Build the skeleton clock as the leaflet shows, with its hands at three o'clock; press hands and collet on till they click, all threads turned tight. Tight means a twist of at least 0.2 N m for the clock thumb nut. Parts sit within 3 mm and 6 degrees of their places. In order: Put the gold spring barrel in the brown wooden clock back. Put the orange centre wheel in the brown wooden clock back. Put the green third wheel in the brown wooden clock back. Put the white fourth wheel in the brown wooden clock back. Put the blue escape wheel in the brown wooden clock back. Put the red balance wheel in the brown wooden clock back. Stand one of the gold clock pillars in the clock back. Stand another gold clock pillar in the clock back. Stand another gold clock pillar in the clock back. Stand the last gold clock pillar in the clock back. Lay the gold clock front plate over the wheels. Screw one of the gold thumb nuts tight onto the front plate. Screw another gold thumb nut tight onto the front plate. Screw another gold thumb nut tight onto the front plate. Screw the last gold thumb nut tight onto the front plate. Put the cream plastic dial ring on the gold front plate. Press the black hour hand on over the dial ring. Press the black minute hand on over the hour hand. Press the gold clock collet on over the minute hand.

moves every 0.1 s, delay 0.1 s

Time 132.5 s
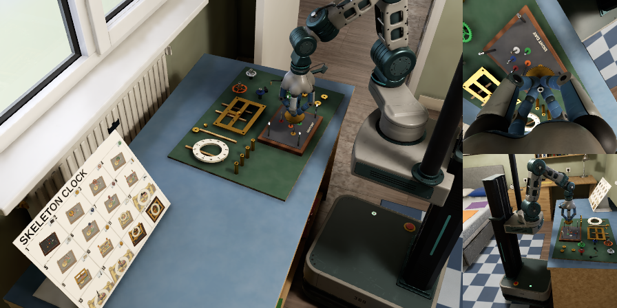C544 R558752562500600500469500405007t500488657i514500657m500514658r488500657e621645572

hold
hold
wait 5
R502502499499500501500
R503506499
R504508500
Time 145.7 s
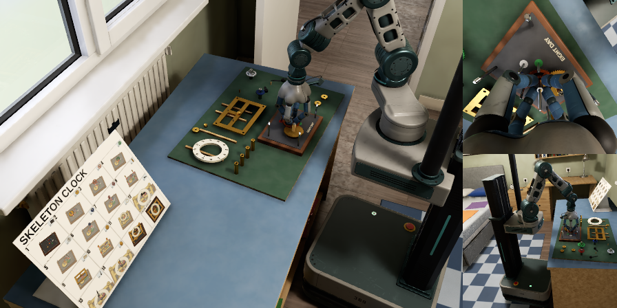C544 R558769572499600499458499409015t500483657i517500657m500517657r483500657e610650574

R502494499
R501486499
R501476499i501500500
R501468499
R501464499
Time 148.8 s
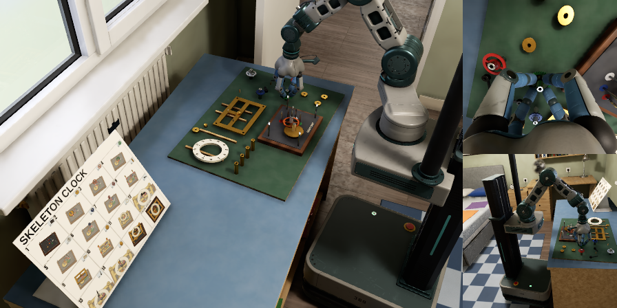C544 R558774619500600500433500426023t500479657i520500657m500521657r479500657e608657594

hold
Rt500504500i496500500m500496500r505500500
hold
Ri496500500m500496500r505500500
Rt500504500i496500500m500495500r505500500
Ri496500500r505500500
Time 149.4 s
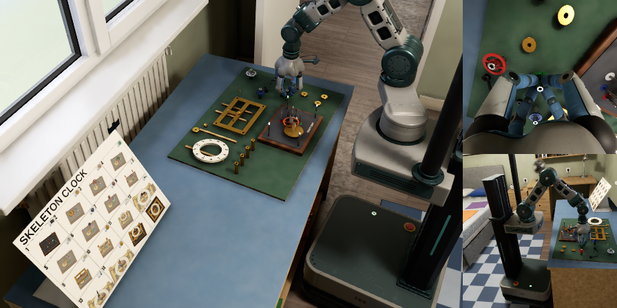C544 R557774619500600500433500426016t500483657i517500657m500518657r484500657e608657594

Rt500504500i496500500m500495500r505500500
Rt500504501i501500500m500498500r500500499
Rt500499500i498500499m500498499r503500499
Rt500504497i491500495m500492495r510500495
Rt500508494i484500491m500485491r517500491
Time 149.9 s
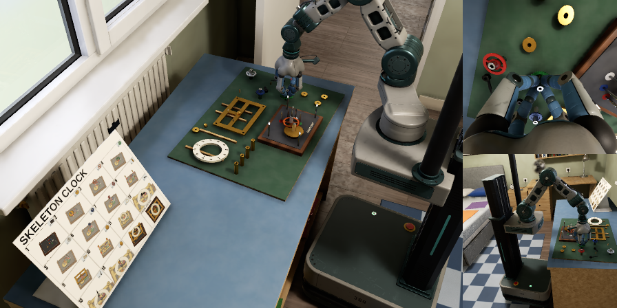C544 R557774619500600500433500426010t500485658i515500658m500515658r486500658e608657594

Rt500511494i481500490m500482490r519500489
hold
R501498499m500484491
R501495499
R501488499
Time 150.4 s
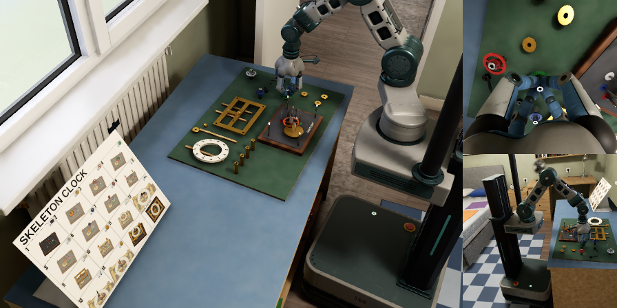C544 R557773619500600500433500426007t500487656i513500657m500513657r487500657e608657594

R502480499
R502471495500499500500
R503464488500497500500
R505464476500495500500
R509471463500494500500
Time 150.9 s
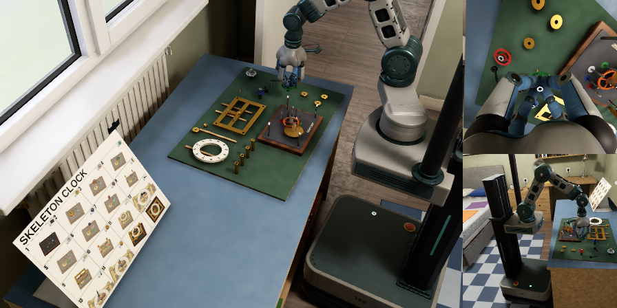C544 R558759616499600501435500424007t500487656i513500657m500513657r487500657e614652590

R510479453499494499500
R510482449499494499500
R510483448500494499500
R511484448500494500500
R510489451499494500500
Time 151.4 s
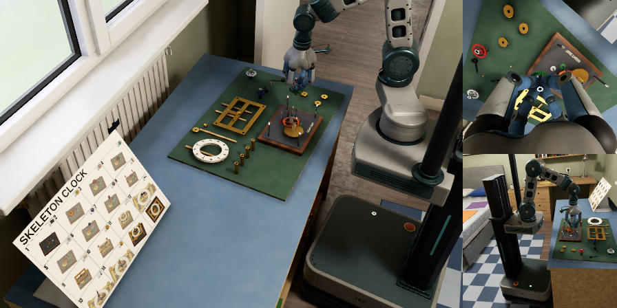C544 R563748592500600501443501418007t500487656i513500657m500513657r487500657e627645579

R509497457499495500500
R507507469499496499500
R504515484
R502517495
R501512499
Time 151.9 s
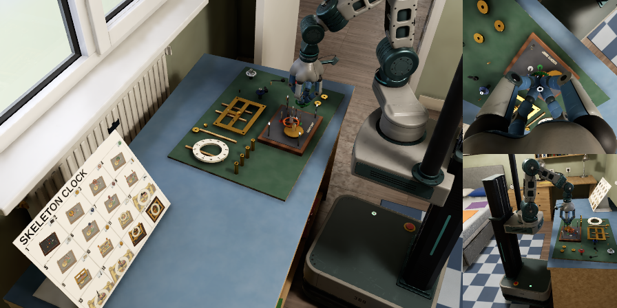C544 R566750576500600500449500414007t500487656i513500657m500513657r487500657e630643575

R501506499
hold
hold
hold
R501503499500500501500
R501507499
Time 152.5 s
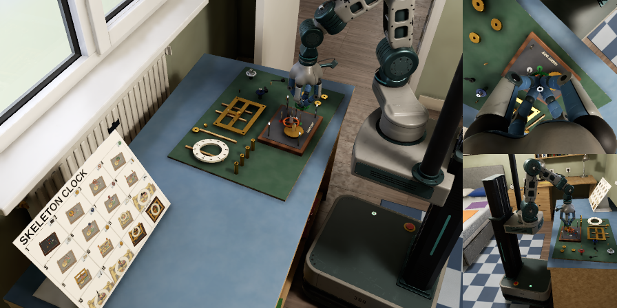C544 R566752576500600500449500414007t500487656i513500657m500513657r487500657e628644575

R501509499500500501500
R501508499500500501500
R501508500
R501510499
R501515499
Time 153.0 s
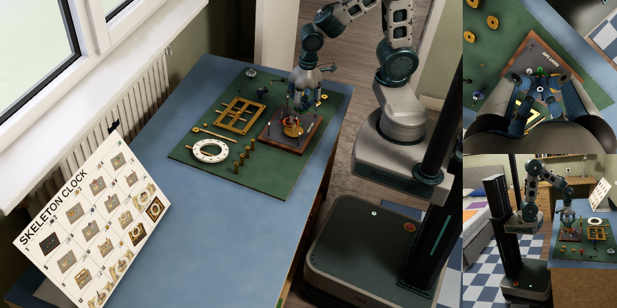C544 R566756576499600500449499414007t500487656i513500657m500513657r487500657e626644575

R502519499e476510503
R501521499
R502521499
R501516499
R501510499
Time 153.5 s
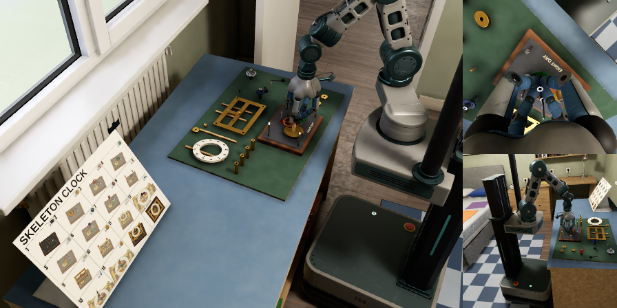C544 R566767576499600500449499414007t500487656i513500657m500513657r487500657e619647575

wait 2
R501502499t500507497i486500493m500488494r514500493
Rt500502499i495500498m500496498r505500498
Rt500499500i501500500m500501500r499500500
Rt500497500i503500500m500503500r497500500
Rt500497500i503500500m500503500r497500500
Rr497500500
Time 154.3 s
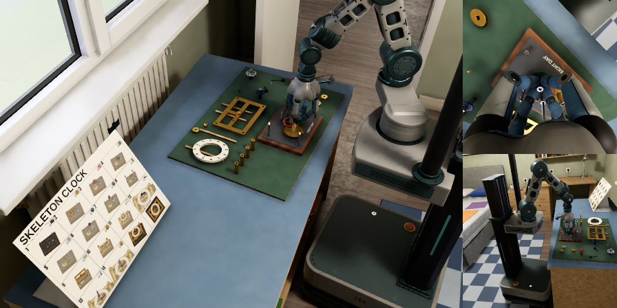C544 R566768576499600500449499414011t500485656i515500657m500515657r486500657e617648575

hold
Ri503500500
R502500499r497500501
R502497499
R501492499
R501483499t500499500m500501500r498500500
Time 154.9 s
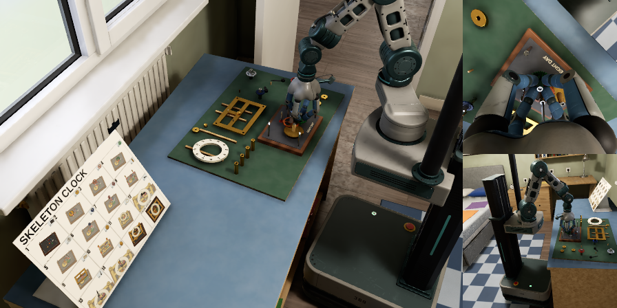C544 R566768576499600500449499414015t500483656i518500657m500517657r483500658e618648575

R501475499i501500501m500502501
R501469499t500498501
R500468502r499500500
R493475514500501500500m500501500
R484485528500503500500
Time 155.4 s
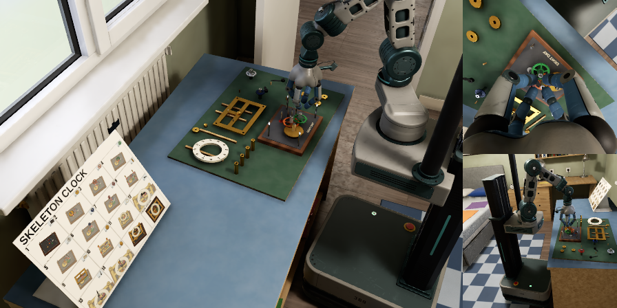C544 R565753577498600500449499414018t500481657i519500658m500518658r481500658e627644575

R478496539500504499500
R475504544500504499500
R475508546500503500500
R474509546501503500500
R474508546501503500500
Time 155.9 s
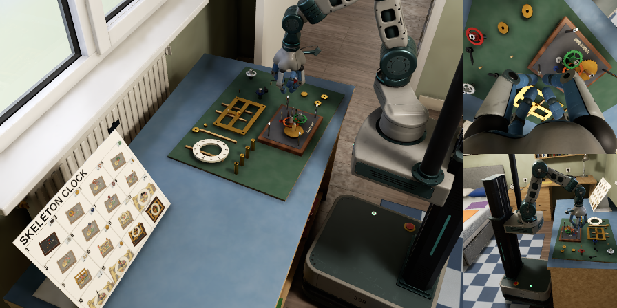C544 R552753599499600499444499417019t500481657i520500658m500519657r481500658e617647581

R474508546501504500500
R474508546501504501500
R474508546501504501500e461531528
R474508546501503501500
R475509546501503501500
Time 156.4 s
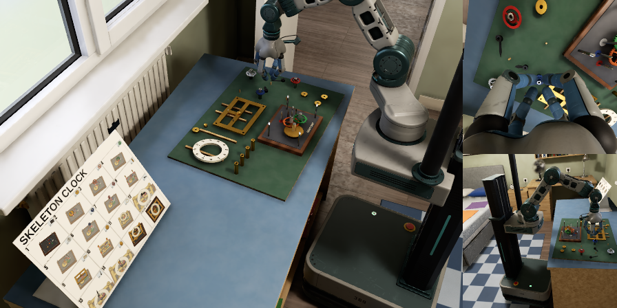C544 R538756624500600499438499421019t500481657i520500658m500519657r481500658e601657593

R474509545501504501500
R474508544501504500500
R476507542501503500500
R479507536501503501500
R486506525501502501500
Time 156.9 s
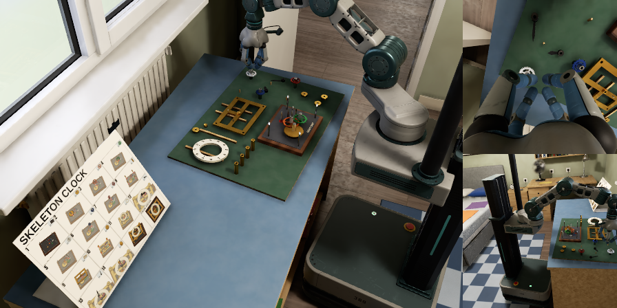C544 R524760648501600499434500425019t500481657i519500658m500519657r481500658e585673605

R493504515
R498502505
hold
hold
hold
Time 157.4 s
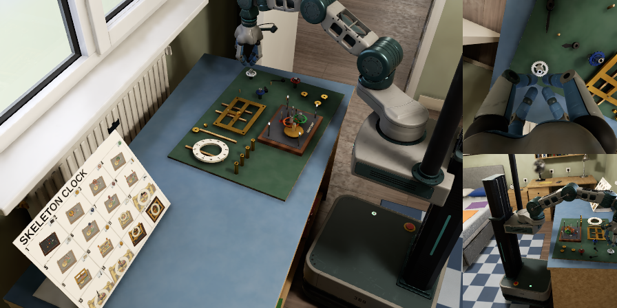C544 R520762654500600499433500426019t500481657i519500658m500519657r481500658e579681609

hold
hold
R502500498
hold
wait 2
R506505498t500498500i502500500m500502500r498500500
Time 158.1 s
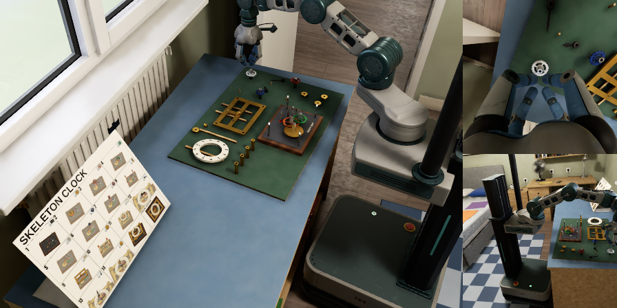C544 R520761654500600500433500426019t500481657i519500658m500519657r481500658e579681609

R509511498
R511518498
R510522497
R507521497501501500500
R505516498
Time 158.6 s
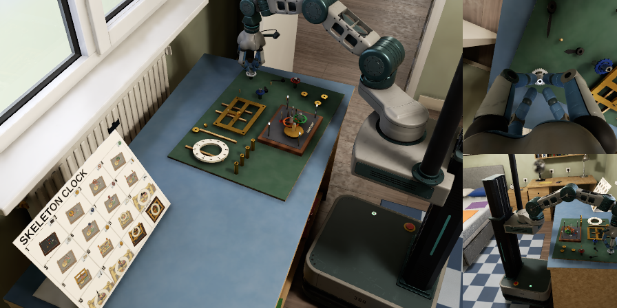C544 R523769654500600500433500426023t500479657i521500658m500521657r479500658e581681610

R503508498
R503503498
R502500498
hold
Rt500505500i494500500m500495500r505500500
hold
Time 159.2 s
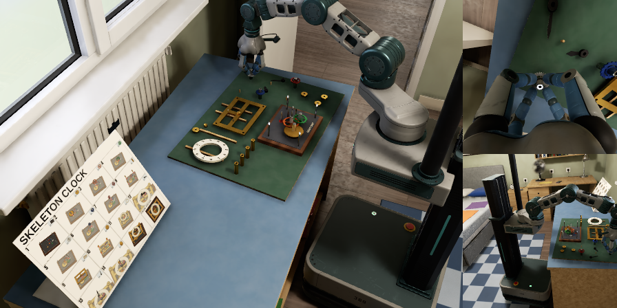C544 R523772654500600500432500427023t500479657i521500658m500521657r479500658e580682610

Rt500505500m500495500r505500500
Rt500505500i494500500m500495500r506500500
Rt500505500i494500500m500495500r505500500
Rt500505500i494500500m500495500r506500500
Rt500502499i496500498m500496498r504500498
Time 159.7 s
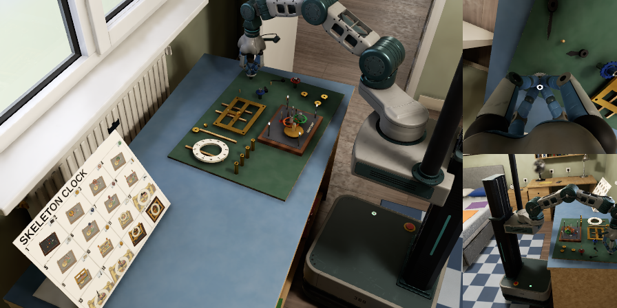C544 R523772654500600500432500427010t500486658i514500659m500515658r485500658e580682610

Rt500506496i490500494m500490494r510500494
Rt500509494i484500490m500485491r515500491
Rt500510494i484500490m500485491r516500491
hold
R503496498
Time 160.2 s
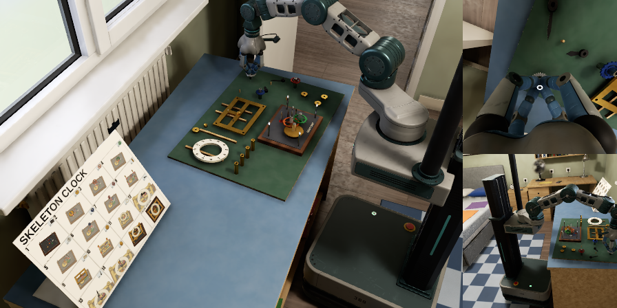C544 R523772654500600500432500427007t500487657i513500658m500513657r487500658e580682610

R503492498
R502484498
R503477496
R508470488e500496496
R514468478
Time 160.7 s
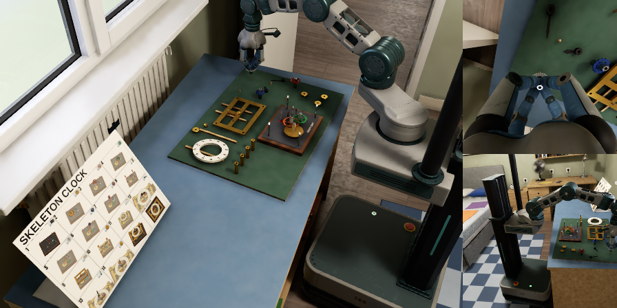C544 R523765654500600500432500427007t500487657i513500657m500513657r487500658e582679609

R520475466
R524484456
R527489452
R527489452
R527490452
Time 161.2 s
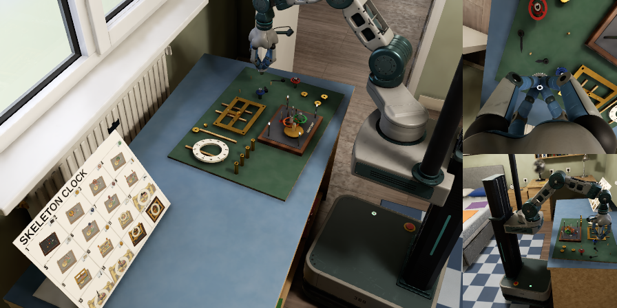C544 R534754634500600501432501427007t500487657i513500657m500513657r487500658e595663599

R527490452
R527489452
R527489451
R527490451
R527490451
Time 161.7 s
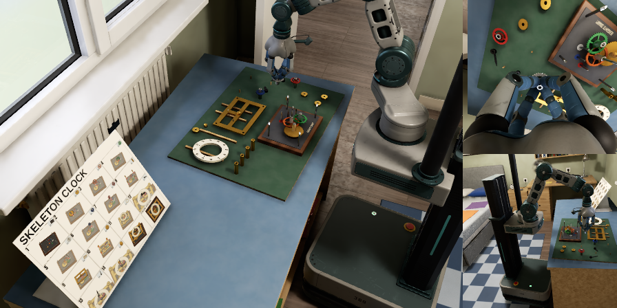C544 R548748609499600501432501427007t500487657i513500657m500513657r487500658e611650586

R526489452
R526491453
R523502459
R518513468
R510518481
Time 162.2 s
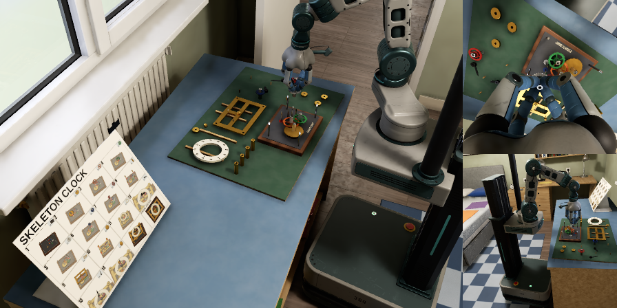C544 R561746587499600501432500427007t500487657i513500657m500513657r487500658e627644577

R504515492
R502509498
hold
hold
R501500499
hold
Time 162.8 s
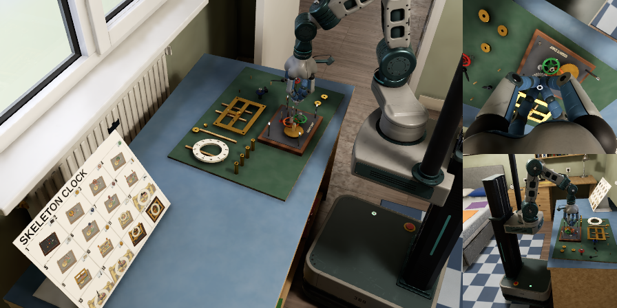C544 R562751584500600500432500427007t500487657i513500657m500513657r487500658e625644576

R501503498500500502500
R502505498500500504500
R503507498500500505500
R503508498500500505500
R502509499501500504500
R502510499
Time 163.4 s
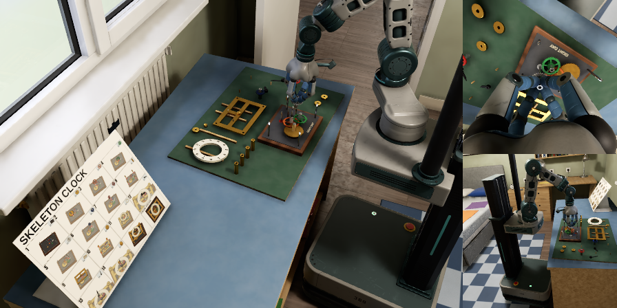C544 R562754583494600500432496427007t500487657i513500657m500513657r487500658e627644576

R502514499
R502520499e474511505
R503529499
R503537499
R498502501500500500500
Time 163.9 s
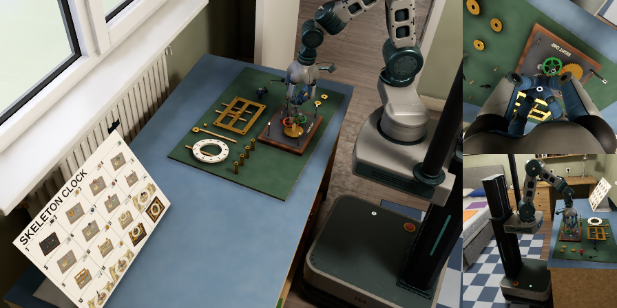C544 R562756583491600502432495427007t500488656i512500655m500513657r487500657e626645577

hold
R499503500
hold
hold
hold
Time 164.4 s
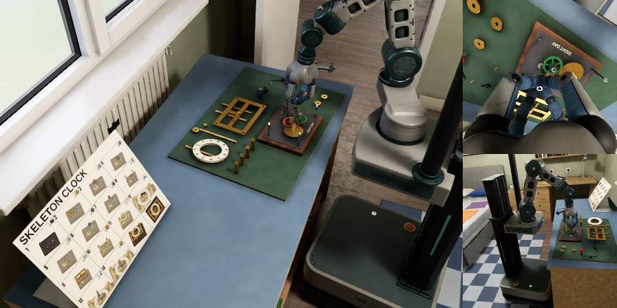C544 R561756584491600502432495427007t500487656i512500656m500514657r486500657e627645577

R501502499
R502501499
R502500499
R502499499
R501496499
R501495499500501500500
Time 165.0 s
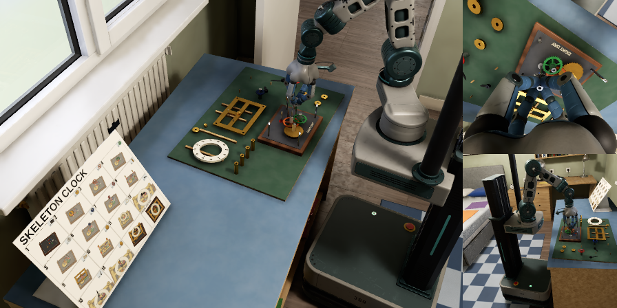C544 R562756584491600501432495427007t500487656i513500656m500514657r486500657e627645576

R503496498500504500500
R505498497500505500500
hold
hold
hold
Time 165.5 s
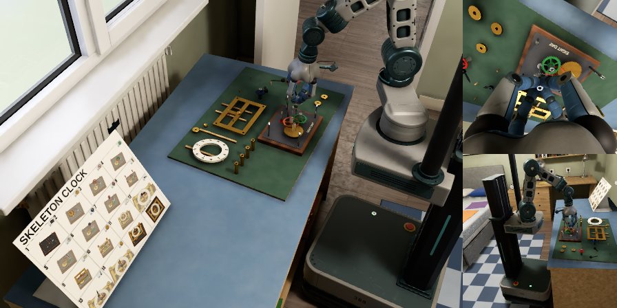C544 R563754583491600502429495430007t500487656i513500656m500514657r486500657e629644576

hold
hold
R502501499
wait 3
R502501499500500498500
R502503498501500496500
hold
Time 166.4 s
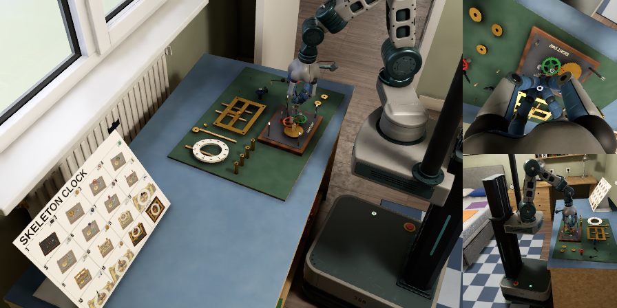C544 R563754583493600502429496430007t500487656i513500656m500514657r486500657e629644576

R501501499500500498500
hold
R501500499500500500500
hold
hold
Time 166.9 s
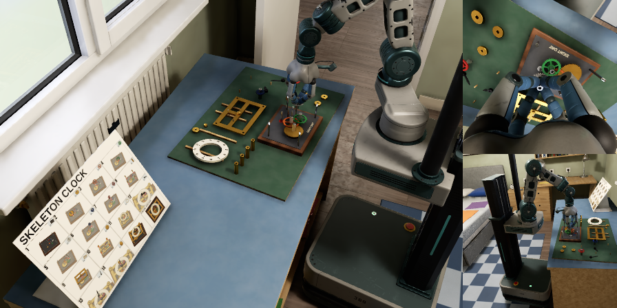C544 R563755583496600502428498430007t500487656i513500656m500514657r486500657e627645576

R501501499
R500501500
R501502500
R501503499
R502505499
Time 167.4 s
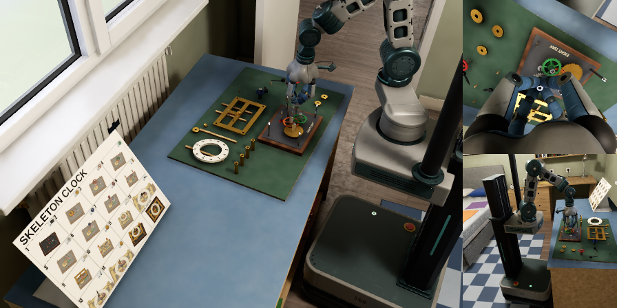C544 R563755583496600502429498430007t500487656i513500656m500514657r486500657e626645576

R501507499
R501512499
R501517499
R501519499
R502519499i484500491m500486493r515500492
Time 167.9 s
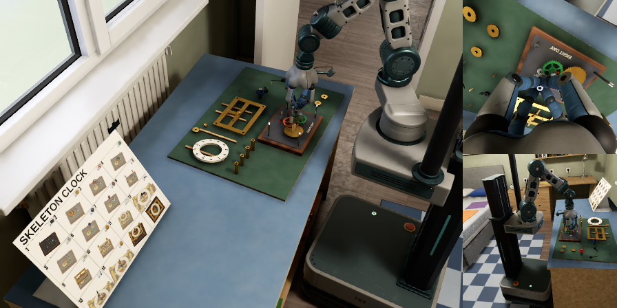C544 R563761583496600502429499430007t500487656i513500656m500514657r486500657e622646576

R502514499
R502509499
hold
R501501499
hold
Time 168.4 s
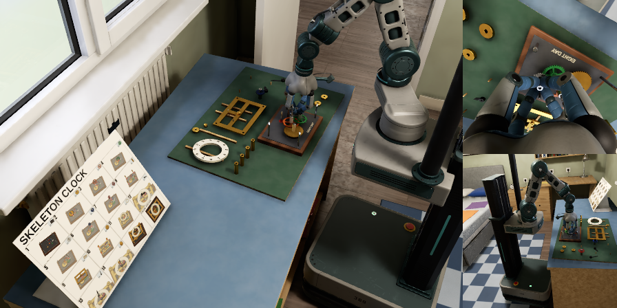C544 R563767583496600502428498430007t500487656i513500656m500514657r486500657e618647577

hold
Rt500505498i492500496m500493497r507500496
Rt500499500i501500500m500500499r501500500
Rt500498500i502500500m500502500r498500500
Rt500496500i504500500m500504500r497500500
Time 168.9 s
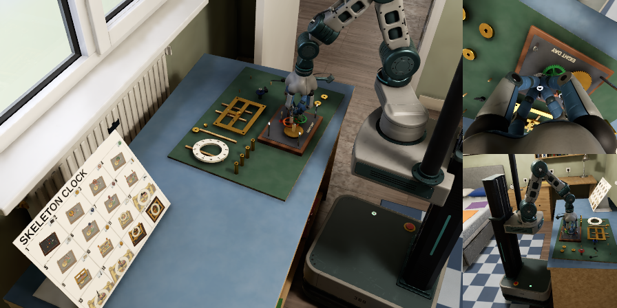C544 R563767583496600502428498430010t500486657i514500657m500515657r485500658e618647577

hold
Rt500499500m500502500
Rr499500500
hold
R501498498i503500501
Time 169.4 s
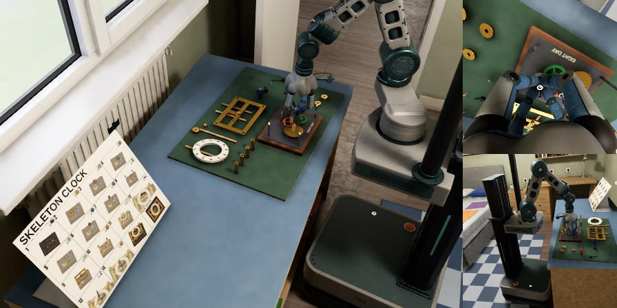C544 R563767584496600502428498430015t500484657i515500656m500518657r483500658e618647577

R501493498
R501485499i503500501
R501475499i501500501
R496473506t500499500r499500500
R486480516500499499500t500498500
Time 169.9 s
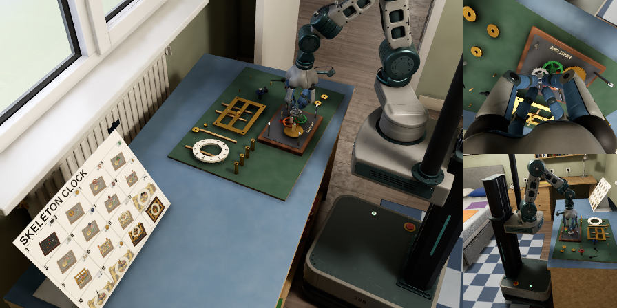C544 R563758583495600502429498430015t500484657i518500657m500518657r482500658e623645576

R476492527499498499500t500498501i501500500m500501500
R470502533499498498500
R469507535500498499500
R468509535500498499500
R468509536500498499500
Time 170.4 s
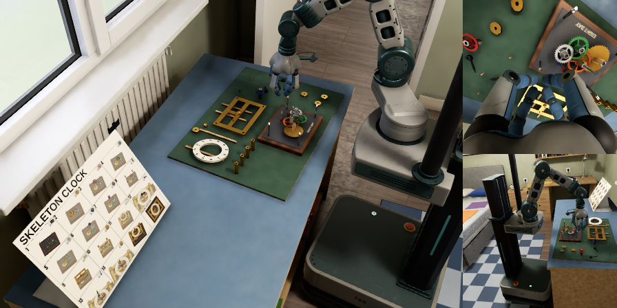C544 R548757599498600501431499428018t500482658i519500657m500519657r482500658e613648581

R468509537500498499500
R469508534500498500500
R472507531500498500500
R479506524
R486505516e477522513
